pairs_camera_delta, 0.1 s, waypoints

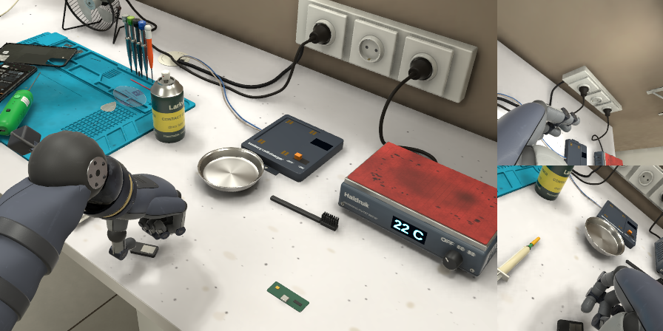R -136 99 775, -6 78 63, 60 -47 65, 15, tips 17 26 107, 17 68 108, 6 43 74, -10 40 66, -21 39 60. L -212 -319 956, 73 41 -55, -62 6 -78, 96, tips 15 12 123, 21 -106 124, 4 -106 125, -13 -107 122, -28 -104 102. Camera 568, 2 -80 -61

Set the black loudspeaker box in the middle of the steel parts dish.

R: position x=+0 y=+13 z=+14 rotation rx=+0.5 ry=-0.1 rz=-0.1 grip=-1 thumb thumb_x=+0 thumb_y=+0 thumb_z=+0 index index_x=+0 index_y=+0 index_z=+0 middle middle_x=+0 middle_y=+0 middle_z=-1 ring ring_x=+0 ring_y=+0 ring_z=+0 little little_x=+0 little_y=+0 little_z=+0 | L: position x=+0 y=+0 z=+0
